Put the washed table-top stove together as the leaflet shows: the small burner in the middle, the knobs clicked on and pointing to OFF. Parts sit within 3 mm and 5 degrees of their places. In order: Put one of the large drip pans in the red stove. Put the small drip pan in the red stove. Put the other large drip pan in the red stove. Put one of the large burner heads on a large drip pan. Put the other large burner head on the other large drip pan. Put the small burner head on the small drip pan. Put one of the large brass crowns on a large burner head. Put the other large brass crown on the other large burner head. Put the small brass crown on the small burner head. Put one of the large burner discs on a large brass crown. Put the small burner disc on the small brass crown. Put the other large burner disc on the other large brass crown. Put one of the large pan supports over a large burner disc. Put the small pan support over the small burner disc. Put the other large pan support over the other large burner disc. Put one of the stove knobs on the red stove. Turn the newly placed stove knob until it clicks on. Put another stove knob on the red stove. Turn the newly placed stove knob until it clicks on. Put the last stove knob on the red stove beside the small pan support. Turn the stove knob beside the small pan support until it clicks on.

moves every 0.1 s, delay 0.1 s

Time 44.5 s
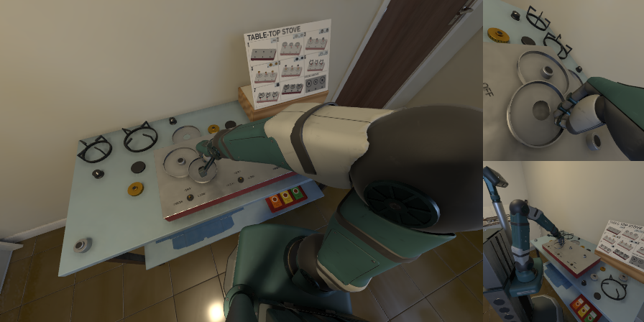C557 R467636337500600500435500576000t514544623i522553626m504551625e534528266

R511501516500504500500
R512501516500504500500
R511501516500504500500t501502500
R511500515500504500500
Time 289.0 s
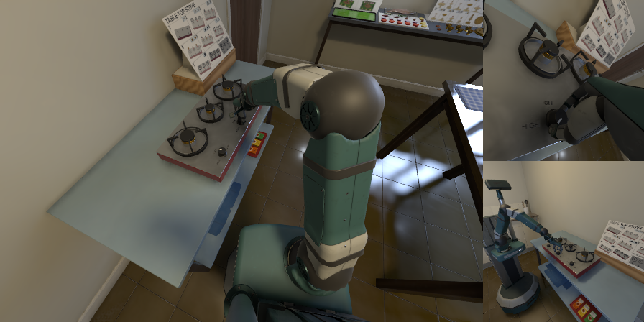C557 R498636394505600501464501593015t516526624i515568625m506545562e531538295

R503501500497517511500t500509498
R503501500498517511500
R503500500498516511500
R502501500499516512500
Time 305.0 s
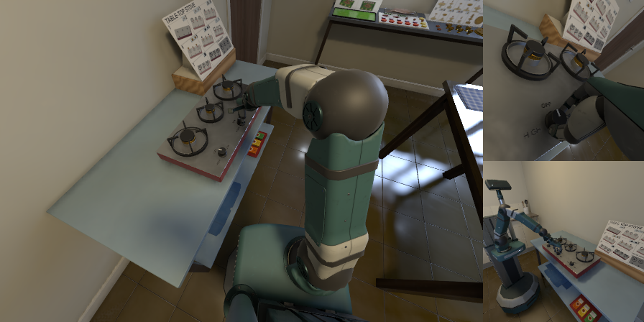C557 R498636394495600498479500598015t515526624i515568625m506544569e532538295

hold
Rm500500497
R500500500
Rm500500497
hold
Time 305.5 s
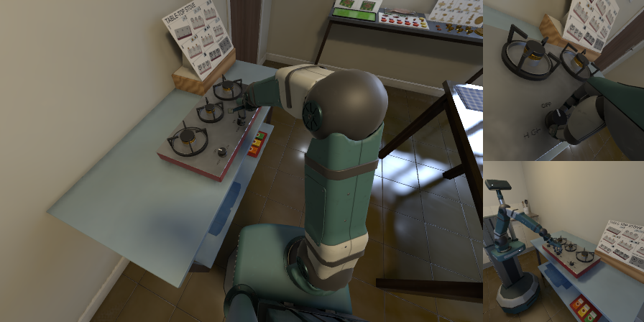C557 R498636394495600499479500598015t515526624i515567625m507544565e532538295

hold
Rm500501499
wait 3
Rt501510498
Rt500505499i500495499
Rt500499500i500501500
Rt500498500i500502500
Rt500496500i500504500
Rt500493500i500507500m500499503
Rt500494500m500499507
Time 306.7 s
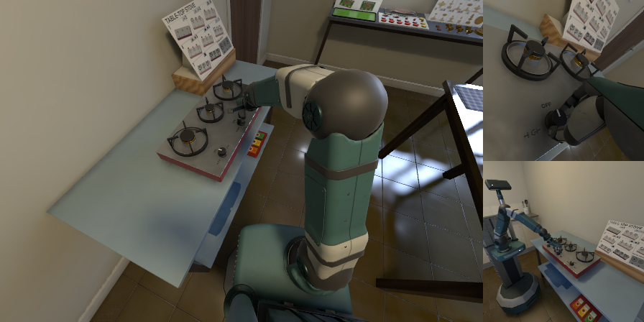C557 R498636394495600499479500598019t515523624i515570625m507545563e532538295

Rt500497500m500498507
Rm500500506
R501491498m500500505
R501477496501499499500t500499500
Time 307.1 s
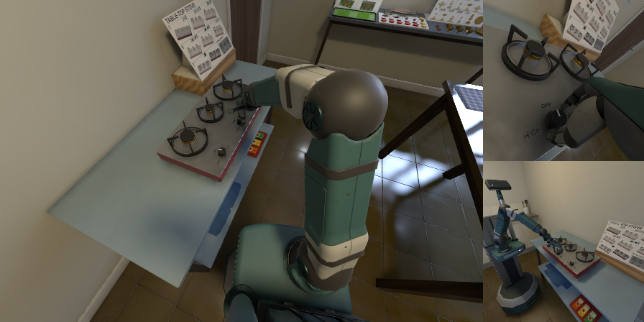C557 R498636394495600499479500598026t515518624i515576625m507543570e532538295

R504464486503496498500t500491500i500508500
R508457474505492495500
R511455465507489494500
R511454463508489493500
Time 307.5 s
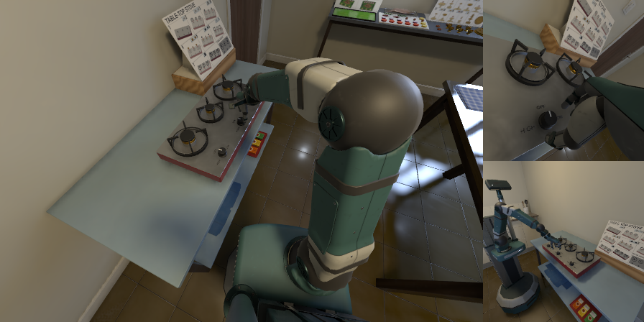C557 R500624389498600502473497596036t515512624i515582625m507543574e535533285

R511454463507489493500
R511454462507489492500
R511457464507489492500
R510460466507490493500
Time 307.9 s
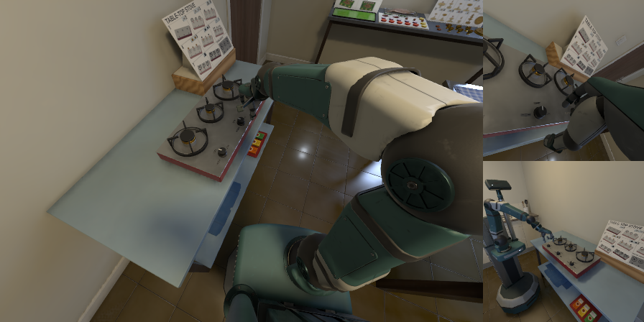C557 R504605374506599514458490590039t515509624i515584625m507543574e542527262

R509466472505492494500
R507472477504494495500
R505482485502496497500
R502492493
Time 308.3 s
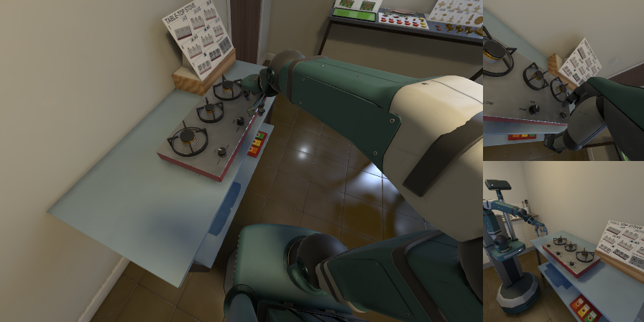C557 R508590362512596524446486583039t515509624i515584625m507543574e547527245

hold
hold
hold
hold
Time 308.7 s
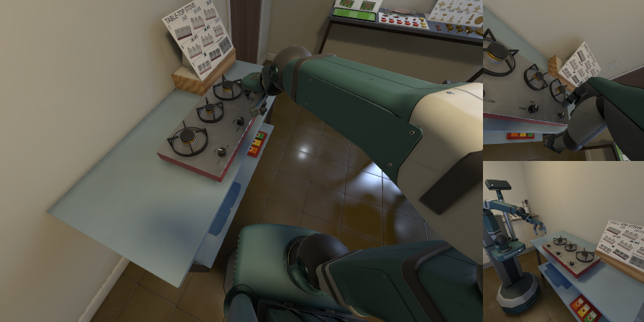C557 R509588360513596525445486582039t515509624i515584625m507543574e548527242

hold
hold
hold
hold
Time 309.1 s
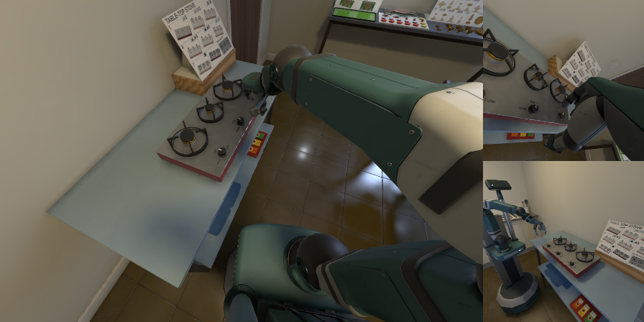C557 R509588360513596525445486582039t515509624i515584625m507543574e548527242

hold
hold
hold
hold
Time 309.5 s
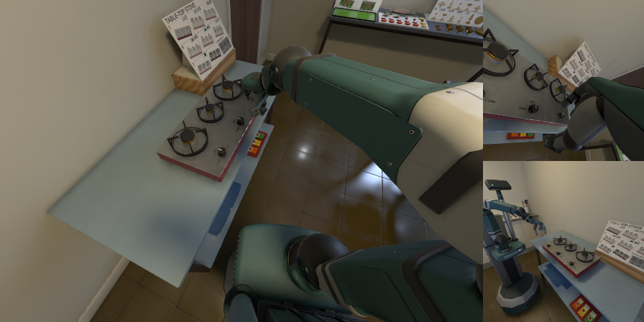C557 R509588360513596525445486582039t515509624i515584625m507543574e548527242

done
